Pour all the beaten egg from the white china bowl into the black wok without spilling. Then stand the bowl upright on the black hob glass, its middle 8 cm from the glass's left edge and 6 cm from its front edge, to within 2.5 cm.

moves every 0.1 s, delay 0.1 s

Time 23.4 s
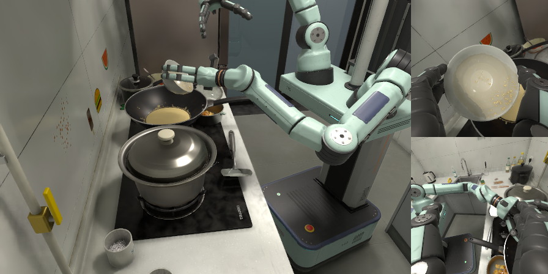C535 R518575544533540414406523474153t500408677i515590678m485590678e576517622 L477618519415520548552545573138t500586676i515424678m485426678e598627423

L539512466499498481500e528460466
L540512466498498483500e530459469
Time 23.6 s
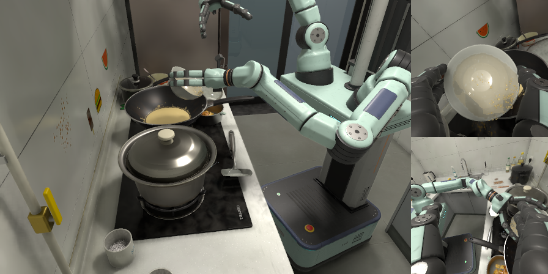C535 R518575544533540414406523474153t500408677i515590678m485590678e576517622 L485622511418532546556538574138t500586676i515424678m485426678e604620416

L540512466498498484500e534462471
L540512466499498484500e533465476
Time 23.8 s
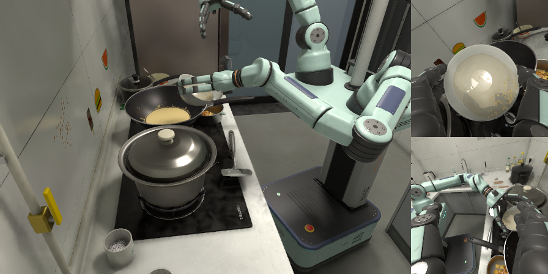C535 R518575544533540414406523474153t500408677i515590678m485590678e576517622 L494625504421543544559532574138t500586676i515424678m485426678e611612410

Re501501500 L541512466499499484500e535468478
Re499501500 L541513466499499485500e537472480
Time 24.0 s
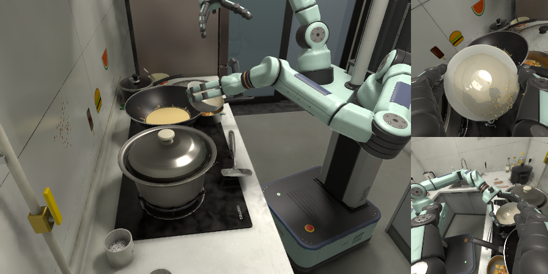C535 R518576544533540414406523474153t500408677i515590678m485590678e577518622 L503628497426552543561525575138t500586676i515424678m485426678e619606405

L539510465499499487500e539474482
L538513464500498487500e537480486
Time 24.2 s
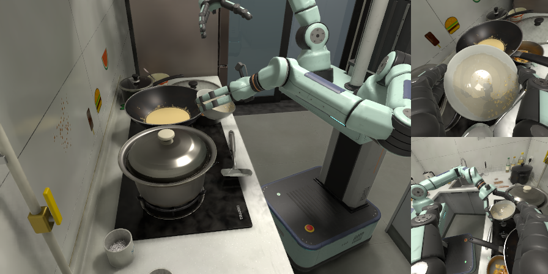C535 R518575544533540414406523474153t500408677i515590678m485590678e576517622 L512631489431560542563519576138t500586676i515424678m485426678e627601401

L537513463500499488500e539484487
L534513461500499489500e538489489
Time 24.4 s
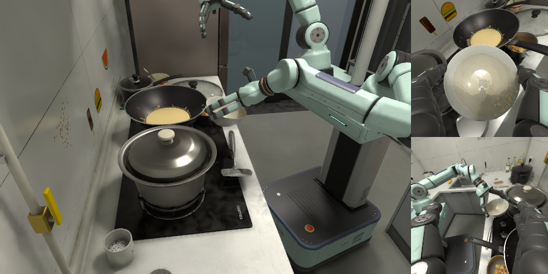C535 R518575544533540414406523474153t500408677i515590678m485590678e576517622 L520635481436566540563514577138t500586676i515424678m485426678e636598398

L531513458499499489500e535493491
L525516455499499490500e531499493
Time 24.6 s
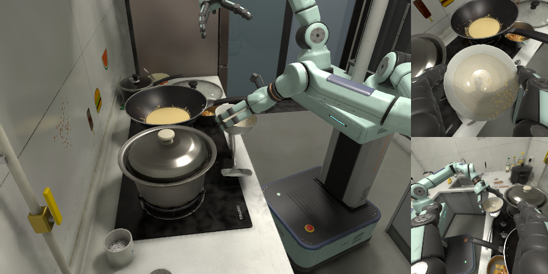C535 R518575544533540414406522474153t500408677i515590678m485590678e576517622 L528638473442571540563509577138t500586676i515424678m485426678e644596396

L518518453500499492500e527502495
L509521450500499493500e520510496
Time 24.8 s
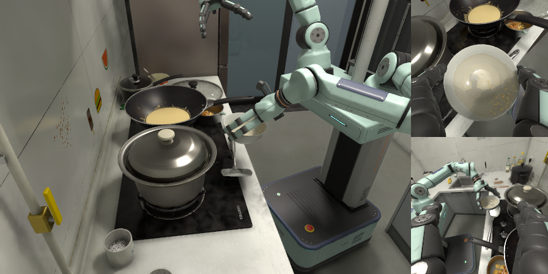C535 R518575544533540414406523474153t500408677i515590678m485590678e576517622 L533642463446575539563505577138t500586676i515424678m485426678e650597394

L501522449500499494500e510513498
L493523451500499496500e503516499
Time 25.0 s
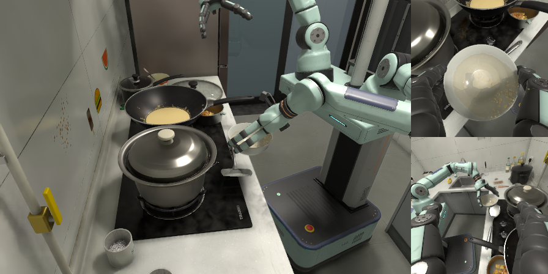C535 R518575544533540414406523474153t500408677i515590678m485590678e577517622 L535647453450577539563502578138t500586676i515424678m485426678e653600394

L487525452499500498500e496519500
Re500499500 L482527455499500499500e489523502
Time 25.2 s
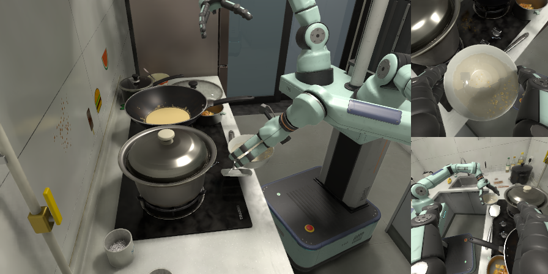C535 R518575544533540414406522474153t500408677i515590678m485590678e577517622 L533652442452579539563500578138t500586676i515424678m485426678e652605394

L479529458e486524503
L478531464e482525505
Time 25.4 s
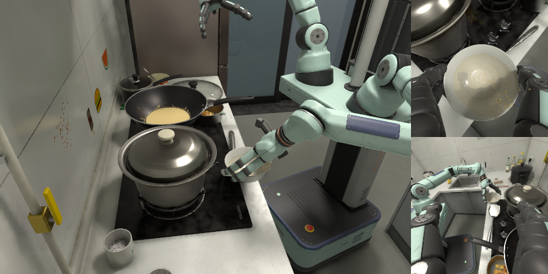C535 R518575544533540414406522474153t500408677i515590678m485590678e577517622 L529658433453579539563500578138t500586676i515424678m485426678e649610394

L480533469
L483530479
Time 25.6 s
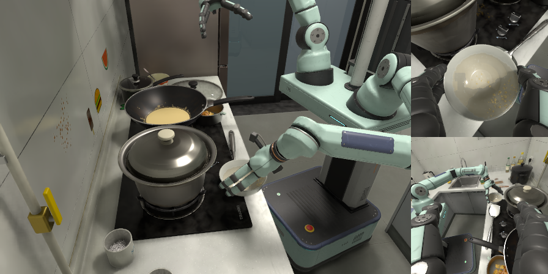C535 R518575544533540414406522474153t500408677i515590678m485590678e576517622 L524665426453579539563499578138t500586676i515424678m485426678e645616396

L488527487
L492520495
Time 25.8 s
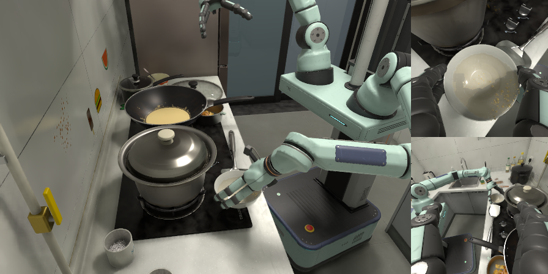C535 R518575544533540414406523474153t500408677i515590678m485590678e576517622 L521672421453579539563499578138t500586676i515424678m485426678e642620397

L495516498
L498510499
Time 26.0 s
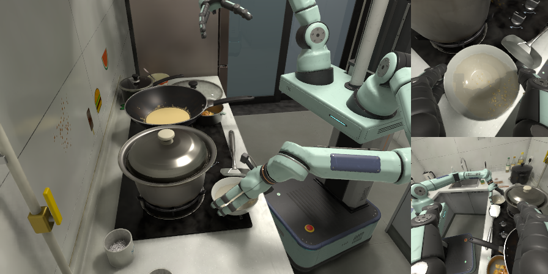C535 R518575544533540414406523474153t500408677i515590678m485590678e576517622 L520676421453579539563500578138t500586676i515424678m485426678e641622398

L499505500
L500503500
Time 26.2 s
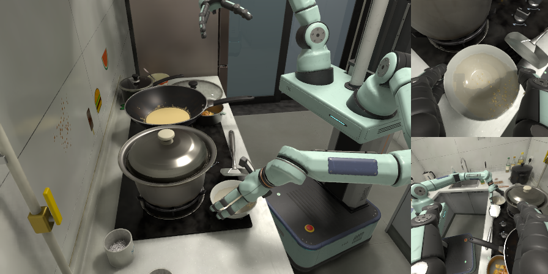C535 R518575544533540414406523474153t500408677i515590678m485590678e576517622 L519677420452579538563500578138t500586676i515424678m485426678e641622398

hold
hold
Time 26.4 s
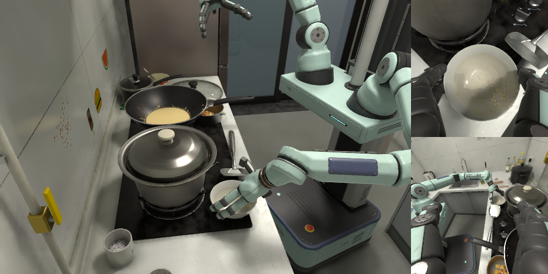C535 R518575544533540414406522474153t500408677i515590678m485590678e576517622 L519677420452579538562500578138t500586676i515424678m485426678e641622398

Lt500482504i500514502m500513502
L500502501t500499500i500500501m500500501
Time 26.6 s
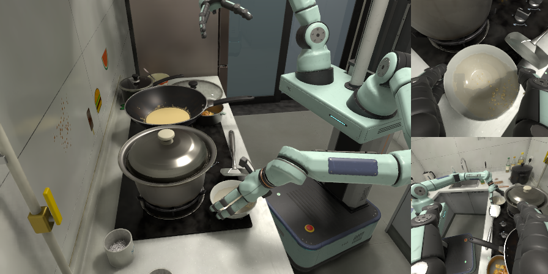C535 R518575544533540414406522474153t500408677i515590678m485590678e576517622 L519677420452579538562500578138t500586676i515424678m485426678e641622398

Lt500501500i500499500m500499500
hold
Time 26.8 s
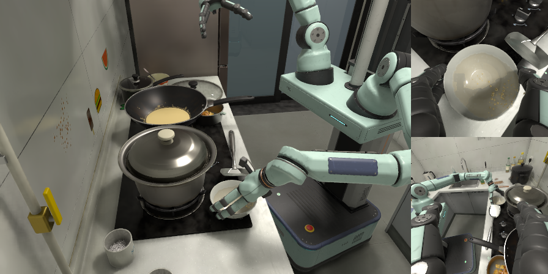C535 R518575544533540414406523474153t500408677i515590678m485590678e576517622 L519678420452579538562500578142t500588676i515423678m485424678e641622398

Lt500500501i500500501m500501500
Lt500500501i500499500m500500501
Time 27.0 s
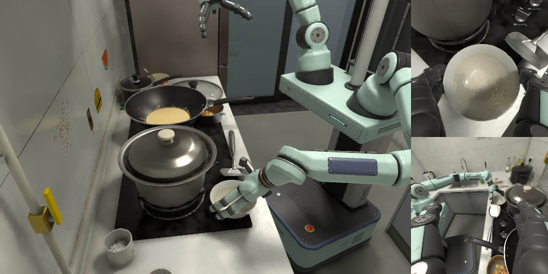C535 R518575544533540414406523474153t500408677i515590678m485590678e576517622 L519678421452579538562500578144t500589675i515422678m485424678e641622398

Lt500503500i500496500m500496500
Lt500505500i500491500m500491501
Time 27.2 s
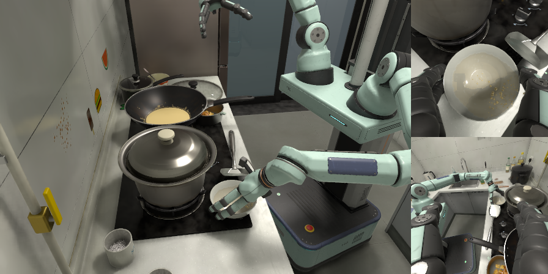C535 R518575544533540414406523474153t500408677i515590678m485590678e576517622 L519678421452579538562500578145t500590676i515421678m485423678e641622398

Lt500508498i500488500m500486500
Lt500508497i500488498m500486498
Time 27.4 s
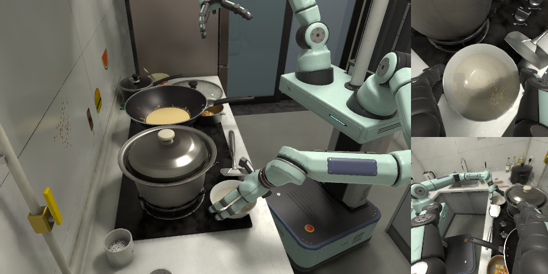C535 R518575544533540414406523474153t500408677i515590678m485590678e576517622 L519678421452579538562500578152t500593676i515415678m485417678e641623398

L501497499t500506496i500492497m500490496
L502494498t500503498
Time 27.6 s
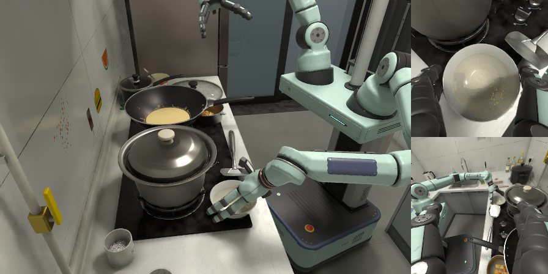C535 R518575544533540414406523474153t500408677i515590678m485590678e576517622 L519678421452579538562500578152t500598674i515408677m485408677e641622398

L503489497t500499500
L505484497t500498501
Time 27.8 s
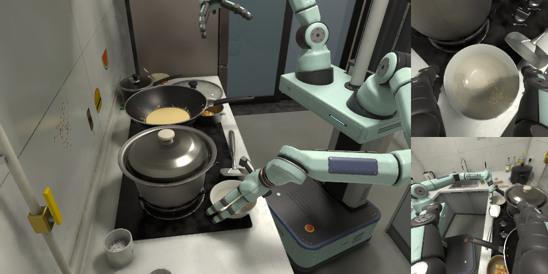C535 R518575544533540414406523474153t500408677i515590678m485590678e576517622 L520676420452579538562500578152t500600672i515405675m485405675e642621397

L507478495i500499500e506490497
L509473493t500499501m500500501
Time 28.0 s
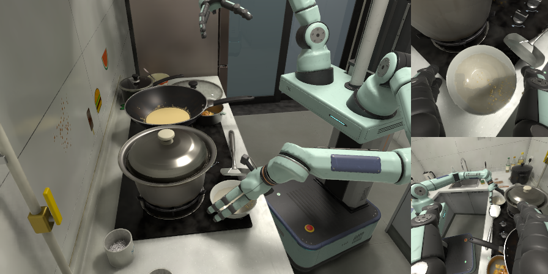C535 R518575544533540414406523474153t500408677i515590678m485590678e576517622 L521673419452579538562500578152t500598673i515405675m485404674e643619396

L511469491
L513465490
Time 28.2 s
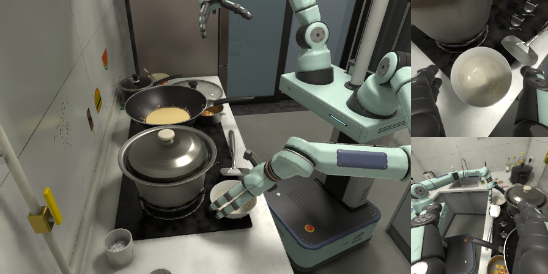C535 R518575544533540414406523474153t500408677i515590678m485590678e576516622 L523667418452579538562500578152t500598673i515404675m485403675e646615395

L513465490
L512468490
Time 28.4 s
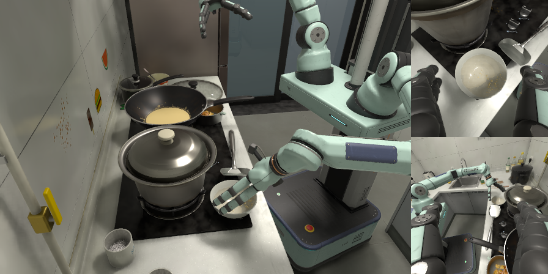C535 R518575544533540414406523474153t500408677i515590678m485590678e576516622 L526659415452579538562501578152t500598674i515404675m485404675e648609394

L509476493
L506485496
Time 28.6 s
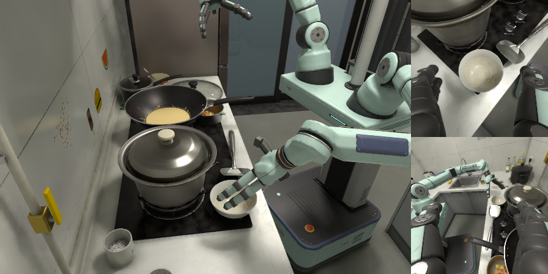C535 R518575544533540414406523474153t500408677i515590678m485590678e576516622 L528652413452579538562501578152t500598674i515404675m485404675e650606394

L503494498
hold
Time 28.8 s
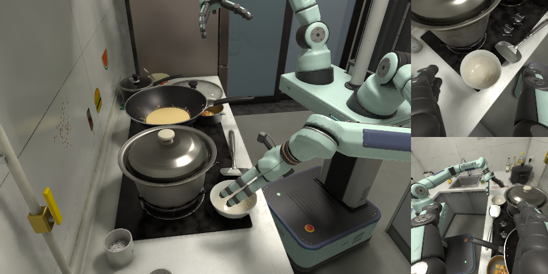C535 R518575544533540414406523474153t500408677i515590678m485590678e576516622 L529650413452579538562500578152t500597674i515404675m485404675e651605394

hold
hold
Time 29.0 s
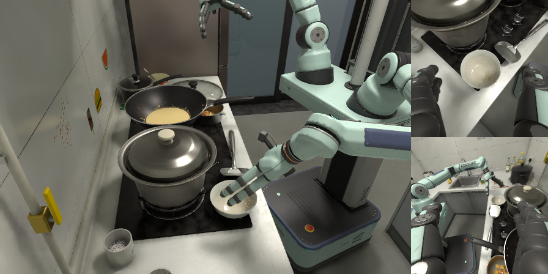C535 R518575544533540414406523474153t500408677i515590678m485590678e576516622 L529650413452579538562500578152t500597674i515404675m485404675e651605394

hold
hold
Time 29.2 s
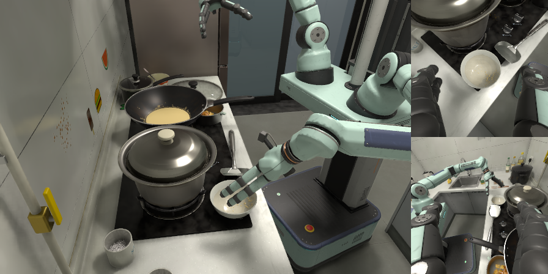C535 R518575544533540414406523474153t500408677i515590678m485590678e576516622 L529650413452579538562500578152t500597674i515404675m485404675e650605394

hold
hold
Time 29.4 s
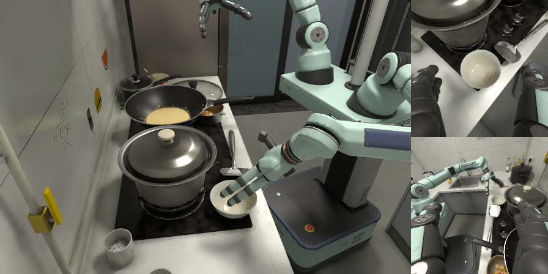C535 R518575544533540414406523474153t500408677i515590678m485590678e576516622 L529650413452579538562500578152t500597674i515404675m485404675e650605394

hold
hold
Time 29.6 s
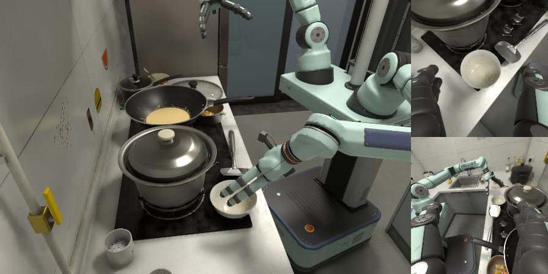C535 R518575544533540414406523474153t500408677i515590678m485590678e576516622 L529650413452579538562500578152t500597674i515404675m485404675e650605394

hold
hold
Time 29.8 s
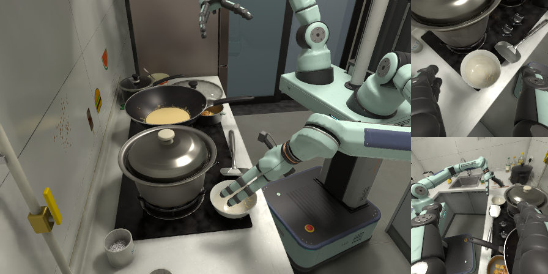C535 R518575544533540414406523474153t500408677i515590678m485590678e576516622 L529650413452579538562500578152t500597674i515404675m485404675e650605394

hold
hold
